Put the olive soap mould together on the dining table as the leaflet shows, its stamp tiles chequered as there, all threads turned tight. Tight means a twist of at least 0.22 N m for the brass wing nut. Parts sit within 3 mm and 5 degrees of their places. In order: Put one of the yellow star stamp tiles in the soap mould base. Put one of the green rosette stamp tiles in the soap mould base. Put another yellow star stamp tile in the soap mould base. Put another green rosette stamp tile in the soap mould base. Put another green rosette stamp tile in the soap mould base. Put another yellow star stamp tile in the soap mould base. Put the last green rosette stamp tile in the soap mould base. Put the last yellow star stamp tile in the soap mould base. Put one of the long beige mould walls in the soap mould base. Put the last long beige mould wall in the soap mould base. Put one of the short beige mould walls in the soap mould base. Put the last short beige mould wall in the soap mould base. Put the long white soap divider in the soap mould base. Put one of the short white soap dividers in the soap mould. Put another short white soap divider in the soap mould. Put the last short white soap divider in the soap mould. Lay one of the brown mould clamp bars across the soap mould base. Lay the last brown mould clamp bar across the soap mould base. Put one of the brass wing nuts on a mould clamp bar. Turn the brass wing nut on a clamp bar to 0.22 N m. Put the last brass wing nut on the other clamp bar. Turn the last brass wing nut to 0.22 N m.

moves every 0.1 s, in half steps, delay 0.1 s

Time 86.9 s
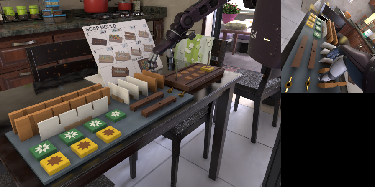C525 R518570456501600499406501465062t513502605i518577606m503577606r489577602l477578591e594492478

R429522419501472502500
R427524419501474502500
R427524419501474502500
R427524421501476502500e394530485
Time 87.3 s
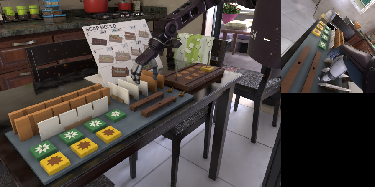C525 R502575438501600499416500446062t513502605i518577606m503577606r489577602l477578591e572501480

R427526421501478502500e393532475
R426526424502480501500e399530469
R433530428501482502500
R443528439501484502500
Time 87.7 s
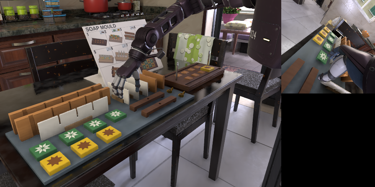C525 R485581420501600500427501431062t513502605i518577606m503577606r489577602l477578591e544509473

R461524457501490502500
R479522477501496502500
R493518491
R501512498
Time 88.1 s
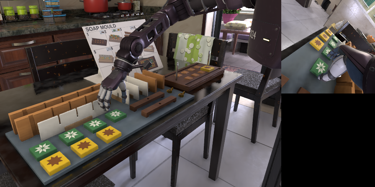C525 R477586412500600500432500427062t513502605i518577606m503577606r489577602l477578591e537513468

R502508499
hold
hold
R501498498
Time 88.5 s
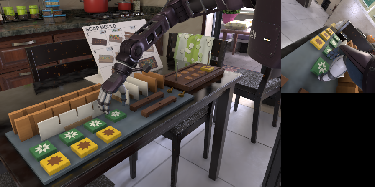C525 R477588412500600500432500427062t513502605i518577606m503577606r489577602l477578591e537514468

hold
R501500498
R501510498
R502520499
R502526499
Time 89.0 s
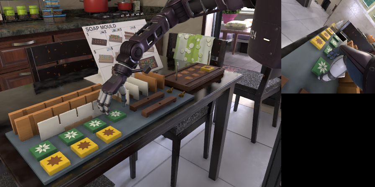C525 R477590412500600500432500427062t513502605i518577606m503577606r489577602l477578591e537514468

R501528498t500505500i500496500m500495500r500495500l500496501
R501522498l500495501
R501516498i500496500m500495500r500495500l500495501
Rt500504500i500496500m500495500r500495500l500494500
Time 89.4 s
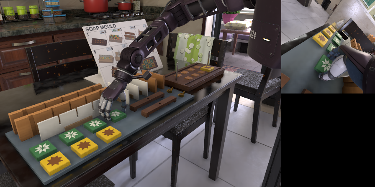C525 R477595412500600500432500427054t513506605i518573606m503573606r489573602l477574592e536517466

Rt500504500i500496500m500495500r500495500l500495500
Rt500499500i500496500m500495500r500495500l500496500
Rt500504500i500499500m500499500r500499500
Rt500511500i500498500
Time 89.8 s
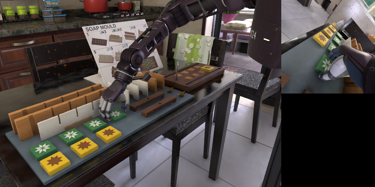C525 R477595412500600500432500427052t513505605i517570606m503569606r489568602l477568592e536517466

Rt500518499i500495500m500498499r500499500
Rt500517498i500494499m500497499
Ri500492499m500495499l500499500
Rm500494499
hold
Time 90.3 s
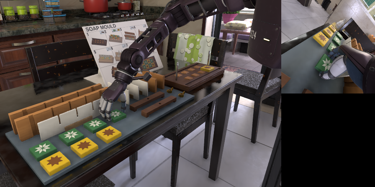C525 R477596412500600500432500427049t514509605i518571605m503570605r489570602l477567592e536517466

R502500499t499515498
R504500499
hold
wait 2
R501490498
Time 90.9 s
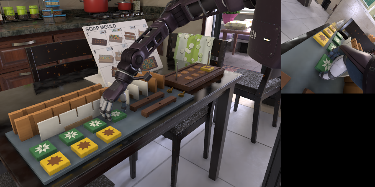C525 R478596412500600500432500427049t513509604i518570605m503570605r489570602l477567592e536517466

R504476499
R512450507500502500500
R524432518500508500500
R545430535500518500500
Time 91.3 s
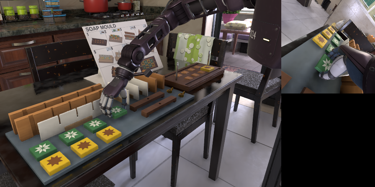C525 R479588413500600500431500428049t513509604i518570605m503570605r489570602l477567592e541513470

R564436550500524500500
R578450561500528500500
R581462566500530500500
R583472570500532500500
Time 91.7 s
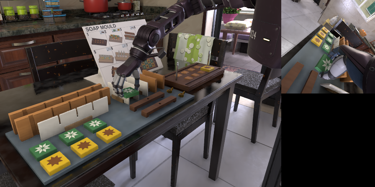C525 R491577423499600500420499439049t513509604i518570605m503570605r489570602l477567592e556507477

R581476570499532498500
R583480572499532498500
R582480574500532500500e612454493
R580482575500532500500e611458482
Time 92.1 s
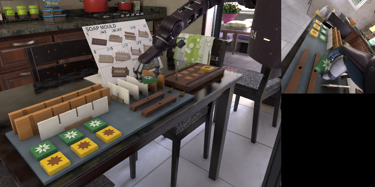C525 R508571439499600500408499460049t513509604i518570605m503570605r489570602l477567592e580497481

R580482575499532498500e600458473
R580484577499532498500e594454467
R578486577501532498500
R577486578501532498500
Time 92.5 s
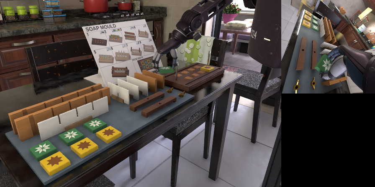C525 R527567458499600500401499486049t513509604i518570605m503570605r489569602l477567592e607485474

R577488580501532498500
R575490578500532500500
R573492579500532500500
R573496581502534499500
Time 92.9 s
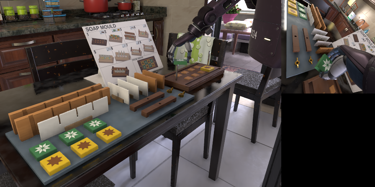C525 R544565476499600500401499510049t513509604i518570605m503570605r489569602l477567592e613472467

R573500581501534498500
R573504581501534498500
R571512581502536499500
R569522582502538499500
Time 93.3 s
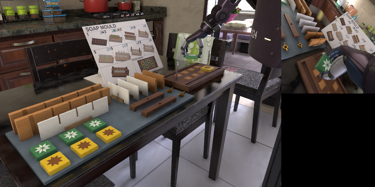C525 R560565494500600501406500535049t513509604i518570605m503570605r489569602l477567592e608464466

R564534579502538499500
R559552575502536499500
R548564565502534499500e495566526
R530568547501526498500
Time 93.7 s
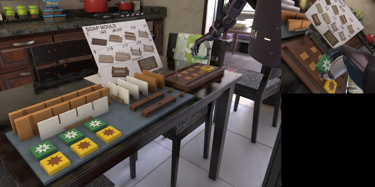C525 R572572510500600501417499556049t513509604i518570605m503570605r489569602l477567592e608470469

R514564527501516498500
R505548509
R498530501
R497516497
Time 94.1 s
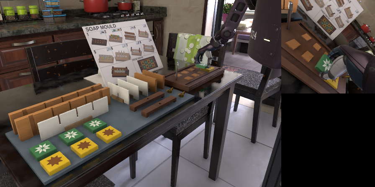C525 R577585517500600501426500567049t513509604i518570605m503570605r489569602l477567592e605482473

R497508497
hold
R497500497502500499500
hold
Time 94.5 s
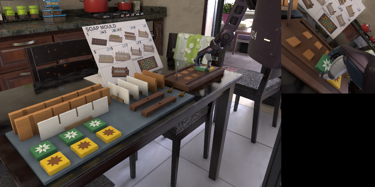C525 R577587517501600502426500567049t513509604i518570605m503570605r489569602l477567592e604484474

hold
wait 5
R495498497t501515499i499492500m501495500r500497499
hold
hold
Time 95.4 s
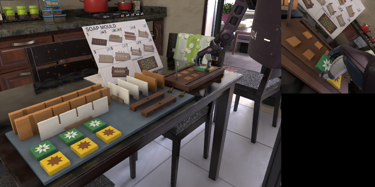C525 R577587517501600502426499567049t513509605i517570605m504570606r489569602l477567592e605484474

hold
hold
R497500497
hold
hold
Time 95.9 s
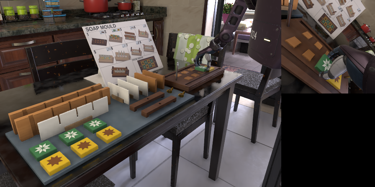C525 R577588517501600502426499567049t513509605i517570605m504570606r489568602l477567592e605484474

hold
R496504495507498494500t501524496i500487499m500493499r501497500
R494510493512494490500t502533492i500482498m500490498r501496500
R494512495
R497512497t501534491i500480497m500488498l500498500
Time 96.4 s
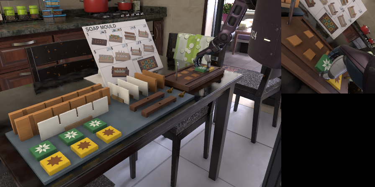C525 R576589517505600507424499565048t514510605i517570606m504570606r490568602l477567592e604485475

R497510497r500495499
R499508496t501526494i500485498m500491498r500496500l500499500
Rt500509499i500495500m500497500r500499500l500501500
R497502497t500499500i500501500m500501500r500501500l500503500
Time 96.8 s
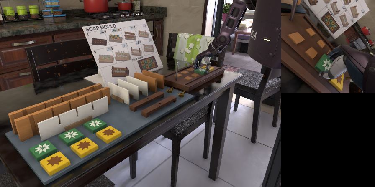C525 R576591517505600508424499565048t513510605i517570606m503570606r490568602l477565592e603487475

Rt501497500i500504500m500504500r500503500l500504500
Rt501496500i500505500m500505500r500505500l501504500
Rt500495500i500506500m500505500r500506500l501507500
Rt499497500i500501500m500502500
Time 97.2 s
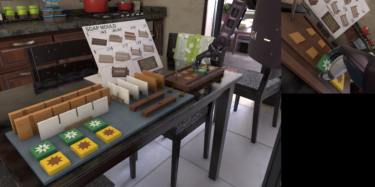C525 R576592517505600507424499565055t514506605i517574606m503573606r490571602l477569592e602487475

Rl500503500
Rl499502499
R499496498t500501500m500499499
R499484498
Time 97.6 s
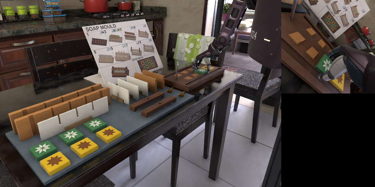C525 R576592517505600507424499565060t513503605i517575606m503575606r489575602l477574592e602487475

R497468497t500499500i500501500m500502500r500502500l500504499
R490456486500494500500m500502500e529472483
R482448472498488501500e535464477
R468440453497478503500e534458474
